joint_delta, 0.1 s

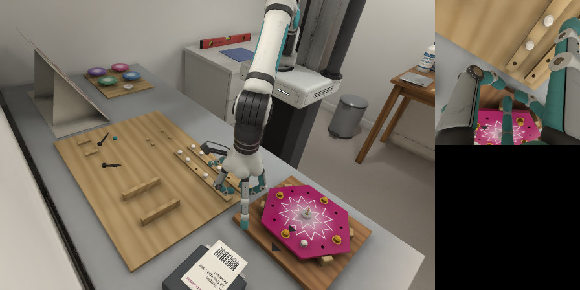R joints -32 44 84 1 51 -128, 583 331 860, 0 1 -100, -94 34 0, 24, tips 0 -20 132, 112 -36 130, 12 16 132, -12 16 133, -112 -36 130. Torso joints 642. Base. Camera 975 635 1378, -56 -57 -60, -75 65 8

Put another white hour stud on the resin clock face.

R542476555496469548499t500500500i502499498m501500500r500500500l500500500 B500500500
